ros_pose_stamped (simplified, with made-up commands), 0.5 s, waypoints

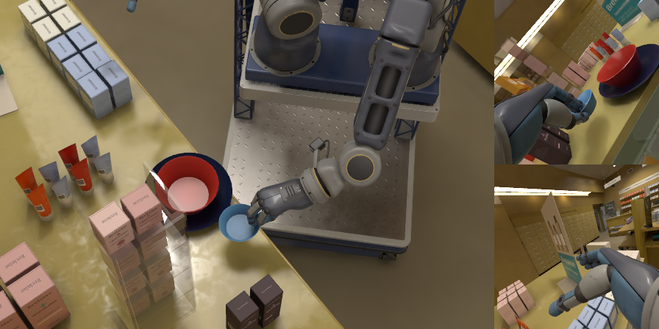R 398 -448 285, 82 -48 -32, -46 -88 15, 81, tips 13 -10 103, 18 89 104, 3 90 105, -11 90 102. L 701 -136 76, 22 -40 -89, -41 79 -45, 0, tips 13 -33 104, 19 -43 106, 5 -44 105, -9 -34 51. Camera 1332 -90 1420, -48 -5 -88, -14 99 2
right_pose: {position: {x: 0.3976, y: -0.4481, z: 0.2854}, orientation: {x: 0.797, y: -0.151, z: 0.551, w: 0.197}}
right_gripper: {position: 0.0806}
right_thumb: {thumb_x: 0.0125, thumb_y: -0.0103, thumb_z: 0.1033}
right_index: {index_x: 0.0178, index_y: 0.0890, index_z: 0.1043}
right_middle: {middle_x: 0.0033, middle_y: 0.0896, middle_z: 0.1053}
right_ring: {ring_x: -0.0106, ring_y: 0.0899, ring_z: 0.1022}
left_pose: {position: {x: 0.7011, y: -0.1361, z: 0.0764}, orientation: {x: -0.230, y: 0.945, z: -0.226, w: 0.059}}
left_gripper: {position: 0.0000}
left_thumb: {thumb_x: 0.0127, thumb_y: -0.0327, thumb_z: 0.1044}
left_index: {index_x: 0.0194, index_y: -0.0435, index_z: 0.1058}
left_middle: {middle_x: 0.0052, middle_y: -0.0441, middle_z: 0.1052}
left_ring: {ring_x: -0.0087, ring_y: -0.0343, ring_z: 0.0513}

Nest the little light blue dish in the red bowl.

right_pose: {position: {x: 0.3977, y: -0.4482, z: 0.2853}, orientation: {x: 0.797, y: -0.151, z: 0.551, w: 0.197}}
left_pose: {position: {x: 0.6589, y: -0.2090, z: 0.1211}, orientation: {x: -0.132, y: 0.984, z: -0.117, w: 0.023}}
left_thumb: {thumb_x: 0.0139, thumb_y: -0.0437, thumb_z: 0.1007}
left_index: {index_x: 0.0181, index_y: -0.0376, index_z: 0.1036}
left_middle: {middle_x: 0.0047, middle_y: -0.0395, middle_z: 0.1027}
left_ring: {ring_x: -0.0087, ring_y: -0.0347, ring_z: 0.0491}
